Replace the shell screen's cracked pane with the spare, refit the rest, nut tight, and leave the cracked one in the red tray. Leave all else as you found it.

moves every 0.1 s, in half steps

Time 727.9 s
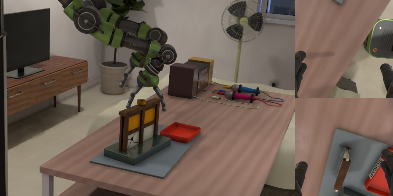C516 R509652736500600500600500502126t500425646i512574647m488574647e445566735 L500642782500600500400500498126t500575645i512426647m488426647e441561816

R496496502 L496498502
R496492502e507486501 L496492502e506488499
R496478502e507474501 L496478502e506474499
R496464502e507460501 L496464502e506460499
R496456502e507450501 L496456502e506450499
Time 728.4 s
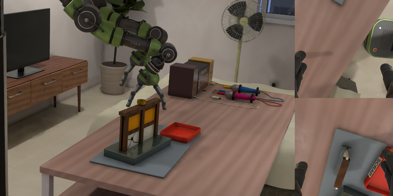C516 R509650736500600500600500502126t500425646i512574647m488574647e445563735 L500641782500600500400500498126t500575645i512426647m488426647e441559816

R494462501e509454500 L495464503e506456499
hold
L496490502
R498496501
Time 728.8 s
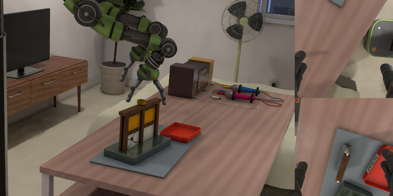C516 R509645736500600500600500502126t500425646i512574647m488574647e445559735 L500636782500600500400500498126t500575645i512426647m488426647e441554816

hold
hold
hold
R498498501498512496500t500502500i500498500m500498500 L502498504493506495500t500497500i500503500m500503500
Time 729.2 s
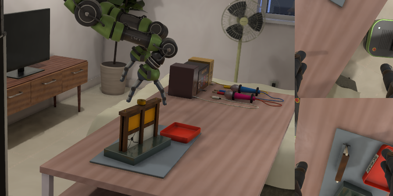C516 R509645736500600500600500502126t500425646i512574647m488574647e446559735 L500636782500600500400500498126t500575645i512426647m488426647e441554816

R500500500497528495500t500511500i500489500m500489500 L512498505483516489500t500489500i500511500m500511500
R504502498497550490500t500512500i500488500m500488500 L527500508471528480500t500488500i500512500m500512500
R507504496497566490500t500511499i500489499m500489499 L540500510459540470500t500489500i500511500m500511500
R504502495498578492500t500510499i500490499m500490499 L545498512455550463500t500489500i500511500m500511500
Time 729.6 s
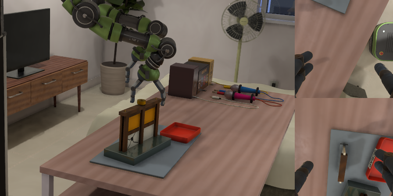C516 R510646736504600498598496480107t500437646i512561647m488561647e443561734 L504636782508599486401509510107t500563646i512439647m488439647e439558819

R501500497499584494500t500511500i500489500m500489500 L543492515454556459500t500489500i500511500m500511500
R496496500502586499500t500512500i500488500m500488500 L537486521457560455500t500489500i500511500m500511500
R491494505502586504500t500512500i500487500m500487500 L530480525461562455500t500489500i500511500m500511500
R490488510505584509500t500512500i500488500m500488500 L519474531468562454500t500489500i500511500m500511500
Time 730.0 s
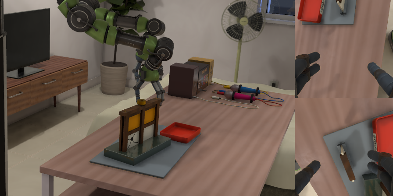C516 R511646735504600496578495438080t500451645i512548647m488548647e439564731 L511634784521588458414537535081t500550646i512451647m488451647e433566827

R489480522505584509500t500512500i500488500m500488500 L512470534472564454500t500489500i500511500m500511500
R499464544504584507500t500512500i500488500m500488500 L501468538478564453500t500489500i500512500m500512500
R506450565502584504500t500501500i500499500m500499500 L495468544483564452500t500489500i500512500m500512500
R514438584500586500500t500510498i500493499m500493499 L484468550487564452500t500496500i500503500m500503500
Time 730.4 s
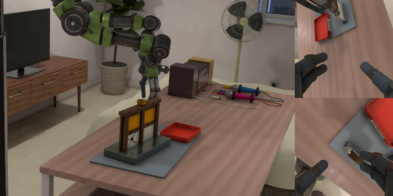C516 R511642741498600497541499409055t500463646i512535647m488535647e434568731 L513629789523575438443562554055t500537646i512465647m488465647e425572833

R516434592498586501500t500504500i500497500m500497500 L480470555492566452500t500490498i500507499m500507499
R517434593497586499500t500505500i500495500m500495500 L471470559497566454500t500496500i500504500m500504500
R520432594497586499500t500508499i500494499m500494499 L466472562503564452500t500491498i500508499m500508499
R519434592497586499500t500520495i500485497m500485497 L462474567509564454500t500480494i500517496m500517496
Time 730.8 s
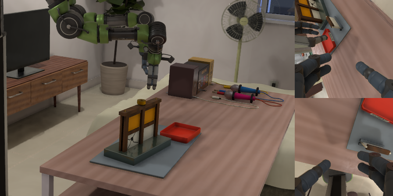C516 R514631755497600497494497400045t500469645i512531646m488531646e428572736 L509624798517568428484574566041t500529645i512471647m488471647e417577839

R519432592497586499500t500504500i500497500m500497500 L456476570514564456500t500495499i500504499m500504499
R518434591497586499500t500493502i500503501m500503501 L453476576519564455500t500506502i500497501m500497501
R518432591496586497500i500507502m500507502 L450476580524564457500
R519434588496582497500 L448478588529564457500t500507502
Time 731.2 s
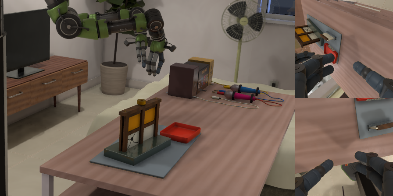C516 R517621770495600496448494415041t500471645i512528646m488528646e426573742 L502620810509571430526566570036t500527645i512474646m488474646e407581842

R519438583496576497500 L447478593534564458500
R513452566499562498500 L445476599540562460500
R508466548499544498500 L445474603545562461500
R503480526499526498500 L445470608550560463500
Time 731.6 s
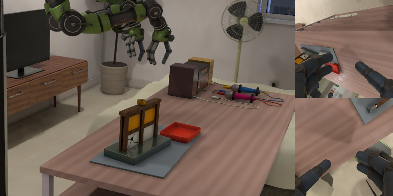C516 R520612782495600497421494439044t500468646i512530647m488530647e427571748 L494617826504582443563542565039t500529646i512473647m488473647e396584845

L445468611555558467500
L447466607555552472500
L451466598553546475500
L463472578542536481500
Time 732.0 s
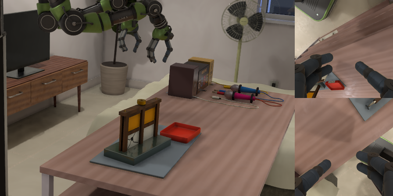C516 R521611783495600497418494444044t500468646i512530647m488530647e428571749 L486612844506595469586511550039t500529646i512473647m488473647e386585845

L473480554530526488500
L485488531
L493494513508506498500
hold
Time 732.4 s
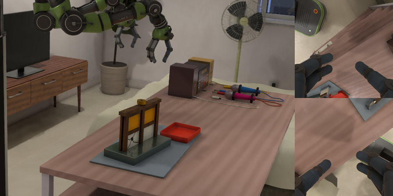C516 R521611783495600496418494444044t500468646i512530647m488530647e428571749 L483610852508598481591500541039t500529646i512473647m488473647e382586845

hold
hold
R497498499
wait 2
R496498497 L495498498
R495498498
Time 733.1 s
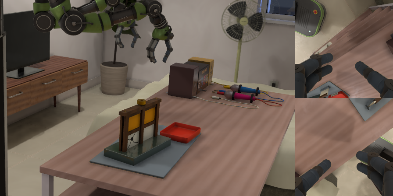C516 R521611783495600496418494444044t500468646i512530647m488530647e428571749 L483610852508598481591500541039t500529646i512473647m488473647e381586845

hold
L496498497
hold
hold
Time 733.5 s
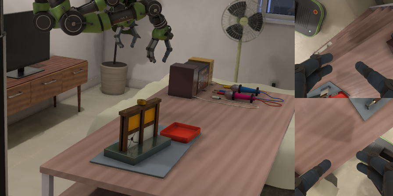C516 R520611783495600496418494444044t500468646i512530647m488530647e427571749 L482610852508598481591500541039t500529646i512473647m488473647e381586845

R499498498 B501499497
B503494487
B507488472
B510481456
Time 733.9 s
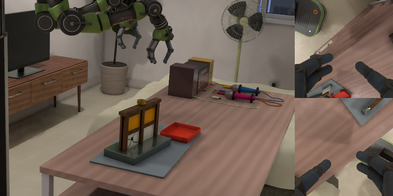C516 R521611773495600496415494448044t500468646i512530647m488530647e427571745 L487610844508598480593500536039t500529646i512473647m488473647e384586842

B513476443
B515471433
B516468427
B516466424
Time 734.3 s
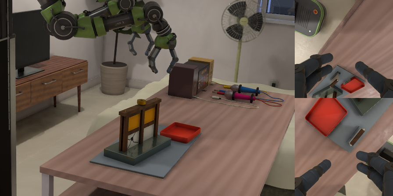C516 R522611728494600498406494465044t500468646i512530647m488530647e424571722 L502610804503598480599500517039t500529646i512473647m488473647e399586825

B516466423
B516468426
B515471432
B512475442
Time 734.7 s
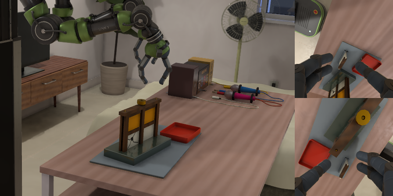C516 R512611683494600499401494485044t500468646i512530647m488530647e415571696 L507610762499598480600500497039t500529646i512473647m488473647e412586802

B510480454
B507487469
B504494484
hold
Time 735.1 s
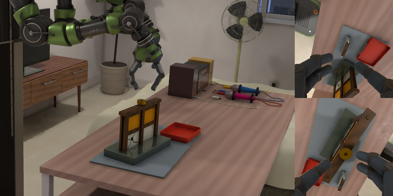C516 R505611666494600500400494493044t500468646i512530647m488530647e408571685 L507610745498598480599500489039t500529646i512473647m488473647e416586791

hold
hold
hold
hold
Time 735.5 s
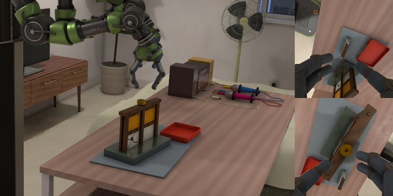C516 R506611668494600499400494493044t500468646i512530647m488530647e408571685 L507610747498598479599500489039t500529646i512473647m488473647e416586791

hold
hold
hold
hold
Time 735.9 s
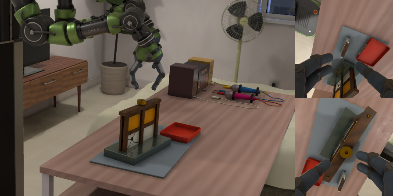C516 R506611667494600500400494493044t500468646i512530647m488530647e408571685 L507610746498598480599500489039t500529646i512473647m488473647e416586791

hold
hold
hold
R490510499501500497500t500502500i500498500m500498500
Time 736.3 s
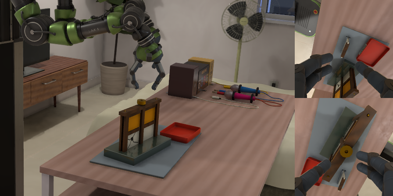C516 R506611668494600499400494493044t500468646i512530647m488530647e409571685 L507610746498598479599500489039t500529646i512473647m488473647e416586791

R485524497502500495500t500503499
R483546498t500509498i500494499m500494499
R487558498500500496500t500503499i500498499m500498499
R491562500t500499501i500499500m500499500
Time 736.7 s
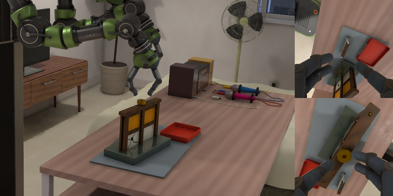C516 R504618667496600500400496493035t500474644i512526646m488526646e405573685 L507610746498598479599500489039t500529646i512473647m488473647e416586791

R496552500t500501501i500497500m500497500
R498536501t500503501i500496501m500496501
R498520501t500505500
Rt500505500i500496500m500496500
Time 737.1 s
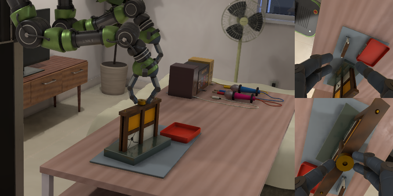C516 R504624667497600500400497493029t500476645i512523647m488523647e404574686 L507610746498598479599500489039t500529646i512473647m488473647e416586791

R496502500t500505500i500495500m500495500
Rt500502499i500498499m500498499
Rt500507497i500494498m500494498
Rt500513495i500491497m500490497
Rt500516494i500489496m500488496
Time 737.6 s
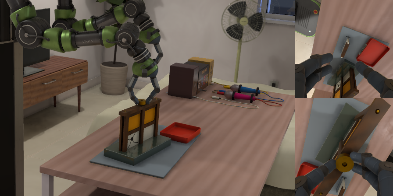C516 R504625667497600500400497493023t500480645i512519646m488520646e404574686 L507610746498598479599500489039t500529646i512473647m488473647e416586791

R498498501500486500500t500517493i500488496m500487495
R496498502500460500500t500517493
R496498502500424500500i500488496m500486495
R496498502500392500500
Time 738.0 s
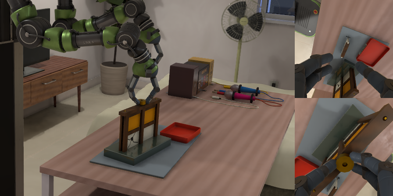C516 R504625667496600498405496469022t500480644i512518646m488520646e405573685 L507610746498598479599500489039t500529646i512473647m488473647e416586791

R496496502502370499500
R496496500502358499500
R496496500502354499500
R496496500502352499500
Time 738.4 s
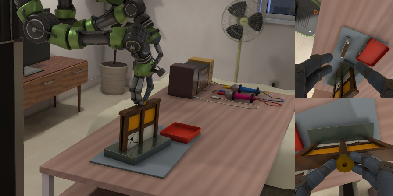C516 R504625668498600496454496411022t500480644i512518646m488519646e412568680 L507610746498598479599500489039t500529646i512473647m488473647e416586791

R496496500503352501500
R496496500503352501500
R496496497503352501500
R496496497503352501500
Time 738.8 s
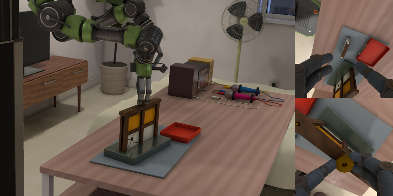C516 R503625668502600496534496406022t500480644i512518646m488519646e424557677 L507610746498598479599500489039t500529646i512473647m488473647e416586791

R496496497501354502500
R496496497501354502500
R496496497499352503500
R496496497498352501500
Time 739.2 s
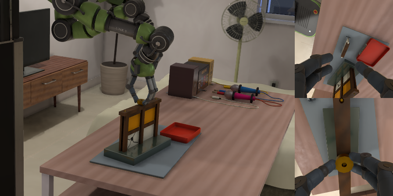C516 R503625667503600499591497460022t500479644i512517645m488518645e436542678 L507610746498598479599500489039t500529646i512473647m488473647e416586791

R496496497498352501500
R496496497498352501500
R498496496498352501500
R498496496497352499500
